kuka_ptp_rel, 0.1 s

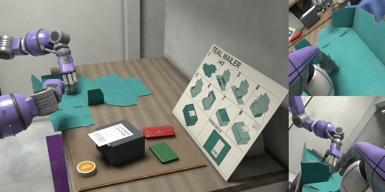R joints 45 51 -11 95 122 -69 -73, 471 -200 89, 14 59 -80, 19 78 60, 42, tips 15 18 124, 21 75 125, 4 76 125, -12 76 122. L joints 74 25 -39 87 72 -81 -46, 533 56 17, 1 -1 -100, -13 99 -1, 80, tips 15 1 125, 21 -94 125, 4 -94 125, -12 -94 122. Torso joints 378. Base. Camera 452 -1326 633, 27 86 -44, 95 -30 0

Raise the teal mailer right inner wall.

R: PTP_REL {A1 0.16, A2 -0.57, A3 0.81, A4 -5.15, A5 1.13, A6 -3.62, A7 -3.99}
L: GRIP(76.5)
L: SET_thumb({thumb_x -0.1, thumb_y -1.2, thumb_z 0.3})
L: SET_middle({middle_x -0.1, middle_y -1.4, middle_z -0.4})
